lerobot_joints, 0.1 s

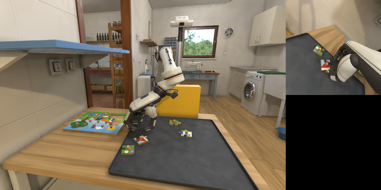R joints -9 32 79 -67 85 77, 728 -44 43, 2 -5 -100, 21 -98 5, 10, tips 24 44 154, 25 90 157, 9 62 105, -14 57 94, -30 56 85. Torso joints 360. Base. Camera 1303 81 377, -95 -18 -26, -19 98 -1
{"j1.pos": -8.7, "j2.pos": 32.4, "j3.pos": 78.5, "j4.pos": -67.0, "j5.pos": 85.0, "j6.pos": 77.1, "grip.pos": 8, "thumb_x.pos": 24.3, "thumb_y.pos": 44.1, "thumb_z.pos": 154.2, "index_x.pos": 24.9, "index_y.pos": 89.7, "index_z.pos": 156.7, "middle_x.pos": 8.7, "middle_y.pos": 61.6, "middle_z.pos": 105.1, "ring_x.pos": -13.9, "ring_y.pos": 56.8, "ring_z.pos": 93.9, "little_x.pos": -30.0, "little_y.pos": 55.6, "little_z.pos": 84.6, "t1.pos": 359.8, "forward.pos": 0.0, "left.pos": 0.0, "turn_left.pos": 0.0}

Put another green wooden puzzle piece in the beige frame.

{"j1.pos": -8.8, "j2.pos": 33.4, "j3.pos": 78.4, "j4.pos": -67.2, "j5.pos": 85.4, "j6.pos": 78.1, "grip.pos": 7, "thumb_x.pos": 24.4, "thumb_y.pos": 44.2, "thumb_z.pos": 154.1, "index_x.pos": 24.8, "index_y.pos": 89.2, "index_z.pos": 156.6, "middle_x.pos": 8.6, "middle_y.pos": 61.9, "middle_z.pos": 105.5, "ring_x.pos": -14.0, "ring_y.pos": 56.9, "ring_z.pos": 93.3, "little_x.pos": -29.6, "little_y.pos": 55.6, "little_z.pos": 84.6, "t1.pos": 359.8, "forward.pos": 0.0, "left.pos": 0.2, "turn_left.pos": 0.0}
